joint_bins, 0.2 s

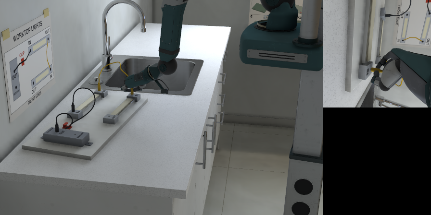R joints 11 77 97 -53 -58, 639 -138 53, 41 -60 -69, 85 52 5, 1, tips 17 36 105, 18 57 108, 6 45 62. Torso joints 935. Base. Camera -142 1762 818, 30 -88 -38, -95 -32 0

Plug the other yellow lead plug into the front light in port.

128 131 125 128 128 1 128 128 128 128 128 128 128 128 128 128 128 128 128
